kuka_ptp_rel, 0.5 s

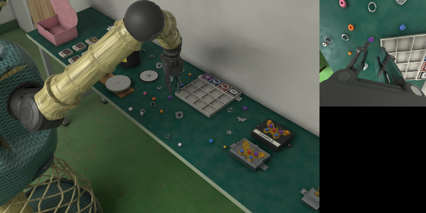R joints 150 37 11 117 -54 -50 -26, 641 -351 885, -1 -1 -100, 86 -52 0, 26. Torso joints 523. Camera -355 -1189 1923, 55 51 -66, 65 -76 -5

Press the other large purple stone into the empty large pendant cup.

PTP_REL {A1 -5.71, A2 -1.93, A3 2.83, A4 0.43, A5 -3.25, A6 3.29, A7 -2.32}
